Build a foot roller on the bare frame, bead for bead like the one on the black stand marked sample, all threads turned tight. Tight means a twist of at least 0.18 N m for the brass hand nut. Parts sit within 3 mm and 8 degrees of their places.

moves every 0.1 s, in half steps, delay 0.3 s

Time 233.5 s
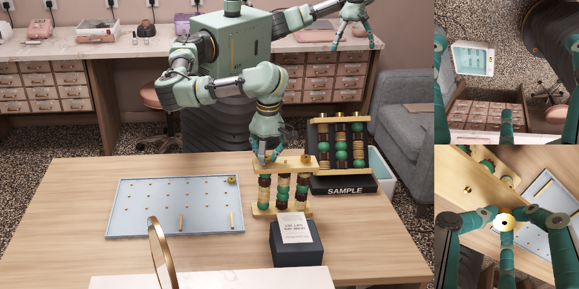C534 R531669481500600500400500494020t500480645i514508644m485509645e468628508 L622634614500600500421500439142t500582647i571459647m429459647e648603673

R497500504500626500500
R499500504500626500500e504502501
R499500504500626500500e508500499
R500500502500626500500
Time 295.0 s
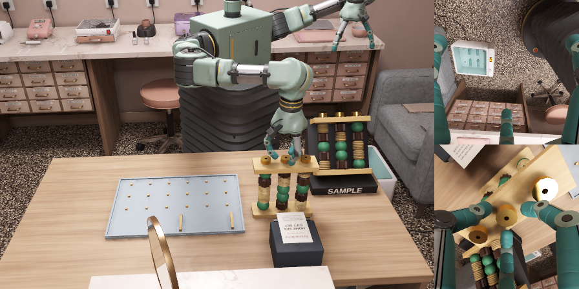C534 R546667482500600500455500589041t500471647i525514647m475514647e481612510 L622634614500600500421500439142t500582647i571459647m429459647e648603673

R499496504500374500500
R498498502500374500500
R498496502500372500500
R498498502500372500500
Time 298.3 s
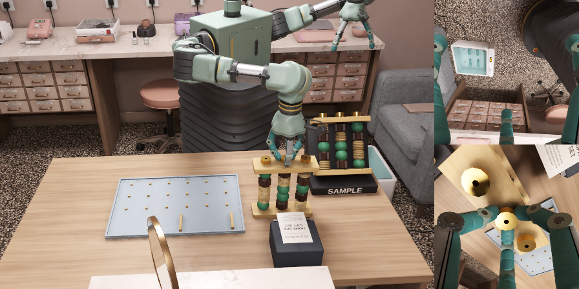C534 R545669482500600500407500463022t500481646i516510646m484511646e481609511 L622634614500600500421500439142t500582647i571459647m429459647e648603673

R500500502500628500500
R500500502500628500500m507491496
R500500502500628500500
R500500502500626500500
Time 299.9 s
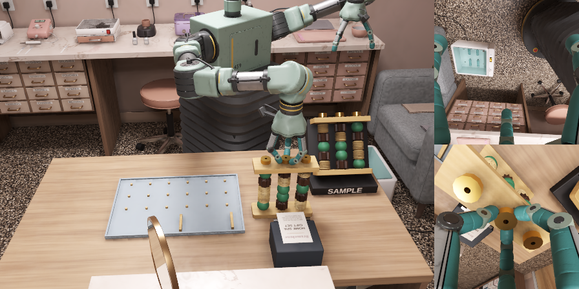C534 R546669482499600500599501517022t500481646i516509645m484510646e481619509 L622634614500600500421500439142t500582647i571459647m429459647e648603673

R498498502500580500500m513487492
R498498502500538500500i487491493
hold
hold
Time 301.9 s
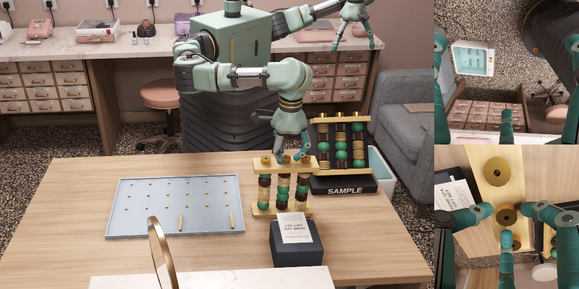C534 R545667482500600500555500583040t500472646i524514646m476514647e481616509 L622634614500600500421500439142t500582647i571459647m429459647e648603673

R498498502498372500500
R498498502498372500500
R498498502500374500500
R498496502500374500500
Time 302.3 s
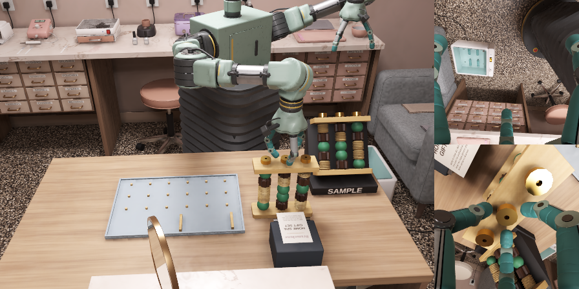C534 R546667482500600500475500597040t500472646i524514646m476514647e481613510 L622634614500600500421500439142t500582647i571459647m429459647e648603673

R498496502500374500500
R498498502500372500500
R498498502500372500500
R498498502500372500500
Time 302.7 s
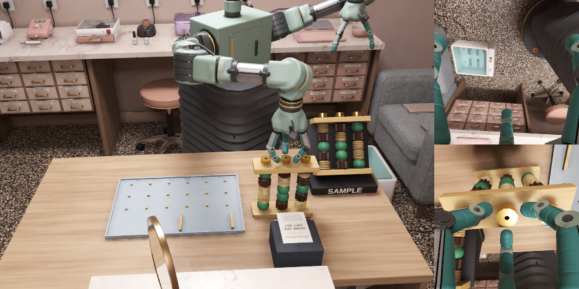C534 R546667482500600500412500547040t500472646i524514646m476514647e481610511 L622634614500600500421500439142t500582647i571459647m429459647e648603673

R498498502500374500500
R498498502500374500500
R498496502500374498500
R498496502500372500500
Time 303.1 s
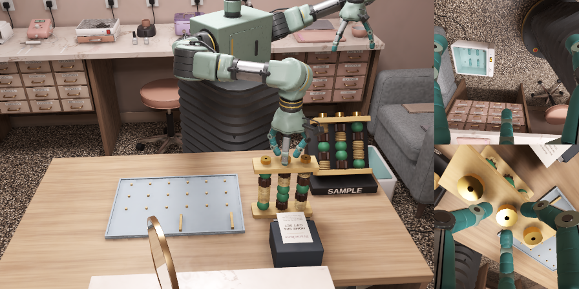C534 R546667482500600500406500465040t500472646i524514646m476514647e481608511 L622634614500600500421500439142t500582647i571459647m429459647e648603673

R498498502500372500500
R498498502500372500500
R498498502500380500500
R498496502500420500500
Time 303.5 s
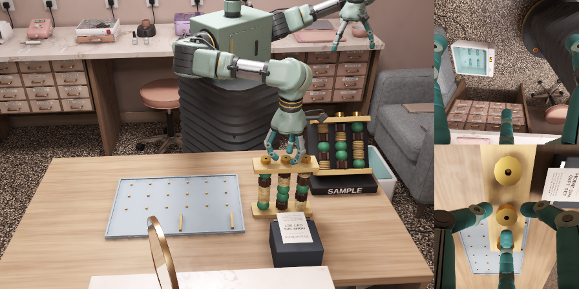C534 R546667482500600500463500407040t500472646i524514646m476514647e481606512 L622634614500600500421500439142t500582647i571459647m429459647e648603673

R498498502500464500500
hold
hold
hold
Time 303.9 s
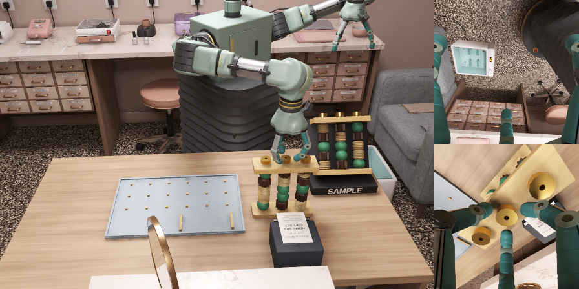C534 R546667482500600500528500404040t500472646i524514646m476514647e481604512 L622634614500600500421500439142t500582647i571459647m429459647e648603673

R498502502500502500500t500507500i494496500m507496500
R498508502500504500500t500511500i491494500m510494500
R498506502500508500500t500508501i493496501m504498500
R498502502500516500500t500507497i490494496m510494495
R498498502500534500500t500516491i478488486m523487485
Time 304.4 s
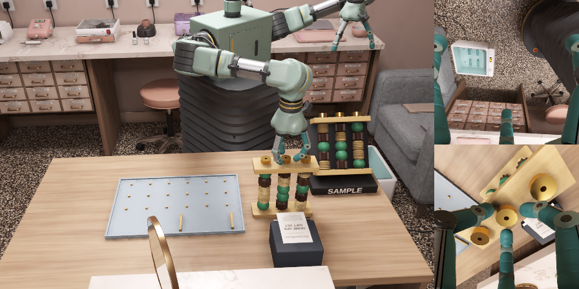C534 R546667482500600500528501404033t500476646i522513646m479512647e482605512 L622634614500600500421500439142t500582647i571459647m429459647e648603673

R498498502500554500500t500525484i468482475m533481475
R498496502500582500500t500525485i468483475m532481475
R498496502498604500500t500525485i467484475m533480474
R497496504498616500500t500525485
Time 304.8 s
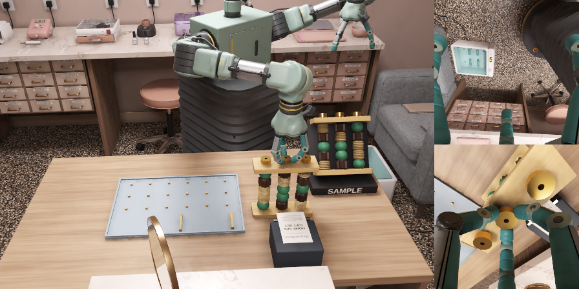C534 R546668482500600501513501401021t500481645i517508646m484510646e482605512 L622634614500600500421500439142t500582647i571459647m429459647e648603673

R497496504500620498500m532479474
R498498502500622498500
R498502502500622500500i466486475e503522494
R498504502500622500500
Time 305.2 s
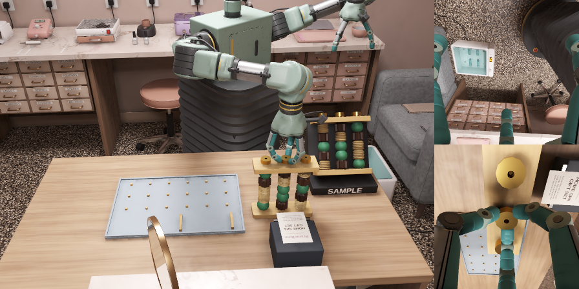C534 R546669482500600500449500414020t500482645i517507645m484510645e481606512 L622634614500600500421500439142t500582647i571459647m429459647e648603673

R497508504500622500500
R498510502500622500500
R498514502500622500500
R498514502500622500500
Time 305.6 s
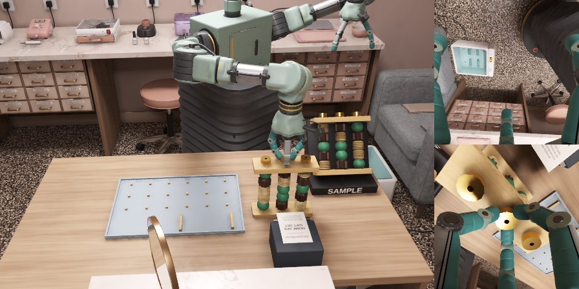C534 R546669482500600500403500477020t500482645i517507645m484510645e481609511 L622634614500600500421500439142t500582647i571459647m429459647e648603673

R497514504500620500500
R498512502502620500500i466487475m531478474
R498512502502622500500
R498512502502622500500
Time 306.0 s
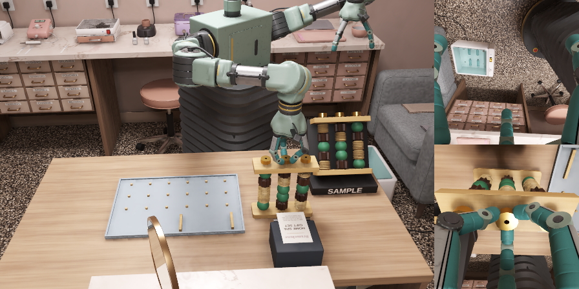C534 R546669482501600499416501554020t500482644i517507645m484510645e480612510 L622634615500600500421500439142t500582647i571459647m429459647e648603673

R499512504500618500500
R500512502500602500500
R500512502502584502500i466488476
R500512502502572502500
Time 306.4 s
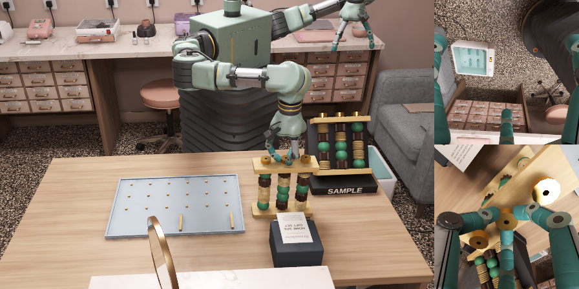C534 R545669482501600499480501598020t500482645i516507645m484510645e480614510 L622634614500600500421500439142t500582647i571459647m429459647e648603673

R500512502502568502500
R498512502500566500500
R498512502500566500500
R498512502502566500500
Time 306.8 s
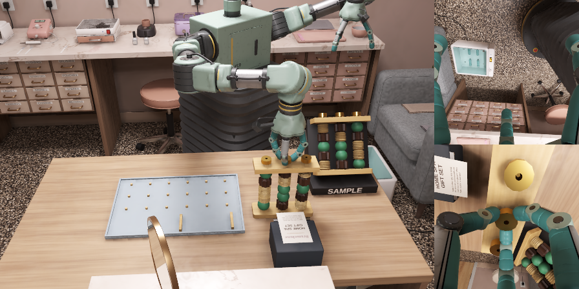C534 R546669482500600499535500594020t500482645i515508644m483509645e481616509 L622634614500600500421500439142t500582647i571459647m429459647e648603673

R498512500502568502500
R498512500502568502500
R498512500500568502500
R498512500502568500500
